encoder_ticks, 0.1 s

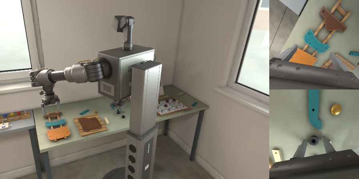R joints 55 36 -107 109 -61 -38 -12, 323 -237 17, 0 0 -100, -19 -98 0, 52. L joints 75 27 -96 70 -73 -8 133, 577 259 132, 0 0 -100, 0 -100 0, 110. Torso joints 841. Base. Camera -768 973 970, 55 -73 -41, -78 -62 5
2677,2459,828,3289,1355,1612,1911,52,2897,2352,951,2846,1220,1953,3560,110,841,0,0,2048

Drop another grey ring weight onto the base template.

2674,2459,828,3285,1361,1610,1906,52,2897,2352,951,2845,1220,1953,3560,110,841,0,0,2048
